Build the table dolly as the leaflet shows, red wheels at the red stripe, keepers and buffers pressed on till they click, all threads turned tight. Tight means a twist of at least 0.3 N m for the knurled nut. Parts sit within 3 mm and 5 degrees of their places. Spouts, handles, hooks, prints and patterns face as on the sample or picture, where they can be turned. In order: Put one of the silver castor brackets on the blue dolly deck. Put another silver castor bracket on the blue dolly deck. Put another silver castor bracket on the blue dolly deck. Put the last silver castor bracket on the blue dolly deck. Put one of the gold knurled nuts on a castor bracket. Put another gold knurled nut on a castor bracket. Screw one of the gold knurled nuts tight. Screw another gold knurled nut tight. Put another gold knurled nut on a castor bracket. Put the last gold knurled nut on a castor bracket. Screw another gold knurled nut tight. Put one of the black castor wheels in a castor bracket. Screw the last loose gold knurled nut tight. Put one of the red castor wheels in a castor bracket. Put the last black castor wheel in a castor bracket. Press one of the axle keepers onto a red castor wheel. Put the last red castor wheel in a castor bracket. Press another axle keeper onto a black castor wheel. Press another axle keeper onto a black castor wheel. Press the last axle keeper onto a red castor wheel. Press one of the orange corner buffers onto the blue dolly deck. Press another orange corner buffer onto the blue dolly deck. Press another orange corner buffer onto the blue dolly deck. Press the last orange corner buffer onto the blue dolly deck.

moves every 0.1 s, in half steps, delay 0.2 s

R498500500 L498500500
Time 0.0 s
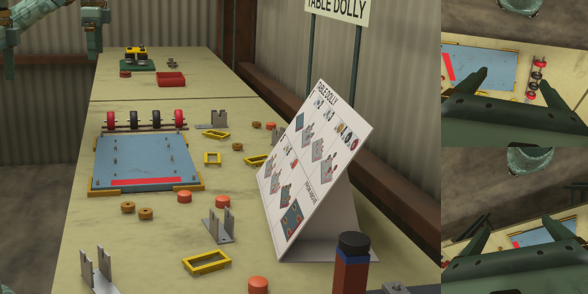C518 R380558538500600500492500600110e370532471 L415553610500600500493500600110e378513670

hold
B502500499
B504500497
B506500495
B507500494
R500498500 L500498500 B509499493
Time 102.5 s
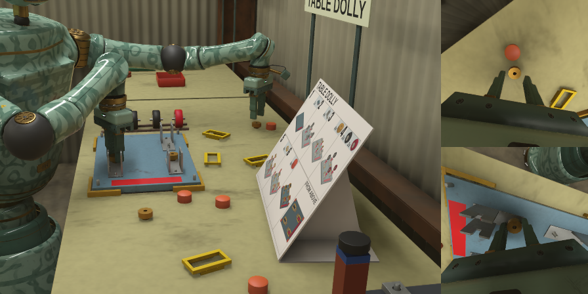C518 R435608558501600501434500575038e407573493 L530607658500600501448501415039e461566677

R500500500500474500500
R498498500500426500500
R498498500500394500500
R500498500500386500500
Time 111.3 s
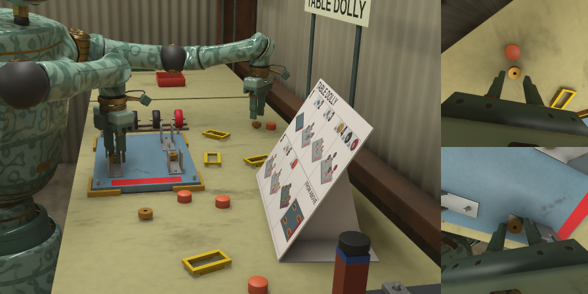C518 R436609559500600500584500445038e407545492 L530607658500600501448501415039e461566677

R498498500502388500500
R498498500502388500500
R498500498500386500500
R498500500500386500500
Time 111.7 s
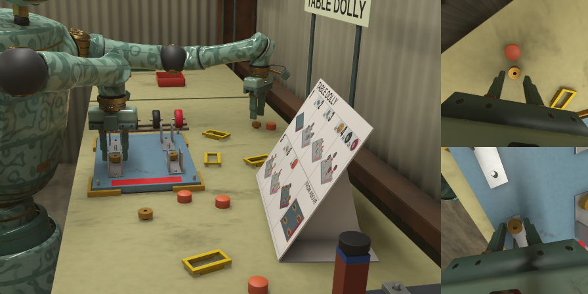C518 R435609559500600501596499529038e407540492 L530607658500600501448501415039e461566677

R498498500500386500500
R500498500500394500500
R498498500500436500500
R500498500500478500500
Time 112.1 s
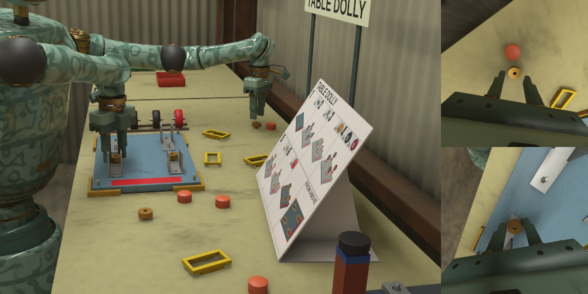C518 R435609559500600501536499593038e406536493 L530607658500600501448501415039e461566677

hold
R498500500500500500500
R498500500500506500462
R498500500500540500500
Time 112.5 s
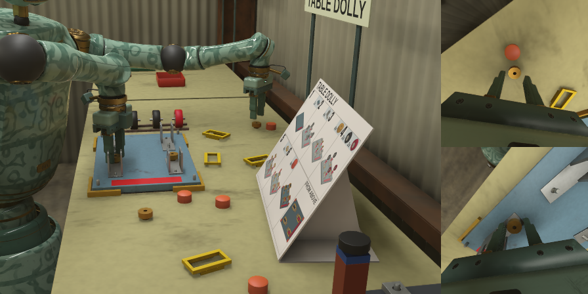C518 R435609559500600501533499594038e406535494 L530607658500600501448501415039e461566677

R500498500500578500500
R500498500500600500500
R500498500500612500500
R498498500498616500500
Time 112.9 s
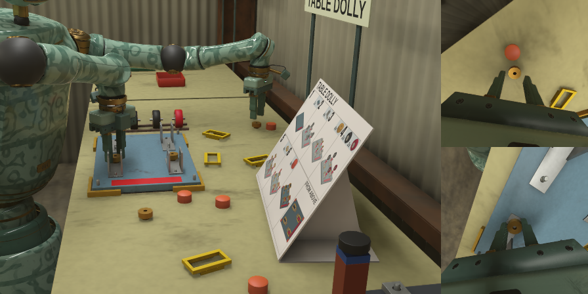C518 R436609559500600501581499559029e407538493 L530607658500600501448501415039e461566677

R498498500498616500500
R498498500500614500500
R498498500500616502500
R498498498500616502500e501530496
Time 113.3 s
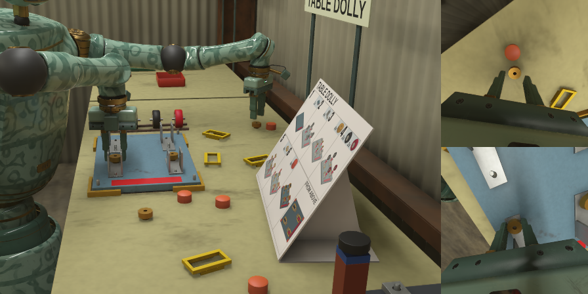C518 R436609559501600501597500474029e407542492 L530607658500600501448501415039e461566677

R496498499500616502500
R496498501500616502500
R496498501500616502500
R496498501500616502500
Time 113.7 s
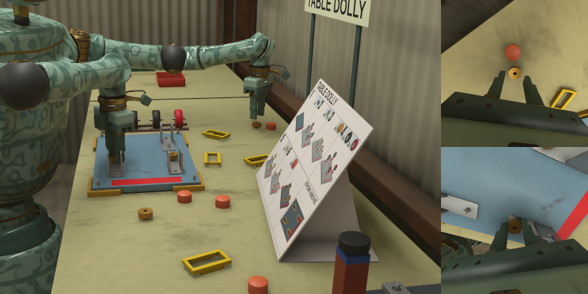C518 R436609559501600500551500414029e407548491 L530607658500600501448501415039e461566677

R496498501500614502500
R496498501500616502500
R496498501500616502500
R496498503502616502500
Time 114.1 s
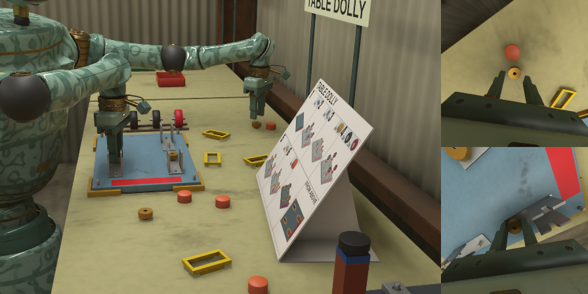C518 R436609558501600500465500406029e407554491 L530607658500600501448501415039e461566677

R496498503502616502500
R496498503502616500500e498540500
R496498503502614500500
R496498503502614500500
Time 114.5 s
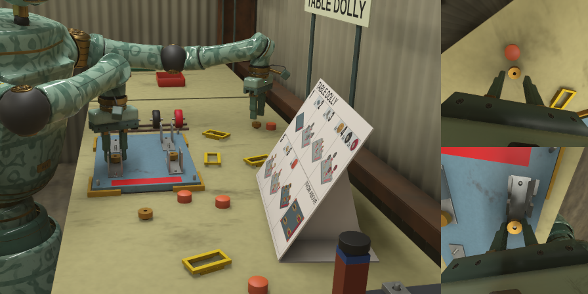C518 R436609558500600500405500468029e407561491 L530607658500600501448501415039e461566677

R497498505502614500500
R499498504502614500500
R499498504500606500500
R499498504500568500500
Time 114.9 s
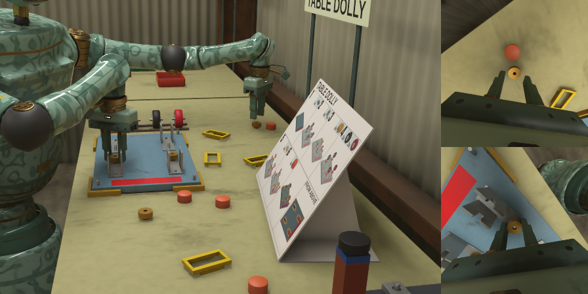C518 R435609558500600500421500561029e407569492 L530607658500600501448501415039e462566677

hold
hold
hold
R498498502502500500510
